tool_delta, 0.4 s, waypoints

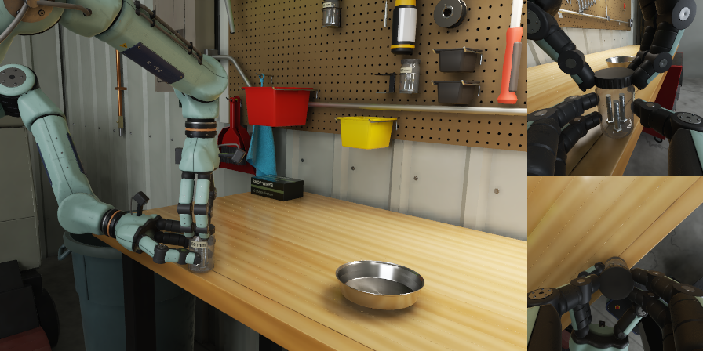R -121 259 872, -1 100 0, -11 0 -99, 39, tips 0 -32 175, 15 31 178, -15 29 177. L -127 315 874, 94 21 -26, -27 0 -96, 43, tips 0 34 177, 15 -31 177, -15 -31 177. Camera 352, 0 18 98, 100 -1 0

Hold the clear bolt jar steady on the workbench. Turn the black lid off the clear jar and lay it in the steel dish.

R499499498499500438485t500529489i500475492m500478494 L499501499498500500485t500467487i500524494m500523494
